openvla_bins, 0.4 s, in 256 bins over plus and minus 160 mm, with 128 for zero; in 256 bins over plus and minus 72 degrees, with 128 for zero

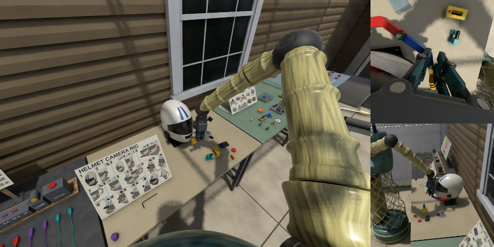R 99 90 983, 0 76 65, 21 64 -74, 16. Base. Head -15 40. Camera 1685, 0 -77 -64

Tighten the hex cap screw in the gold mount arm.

121 124 133 128 65 74 38 128 128 128 128 128
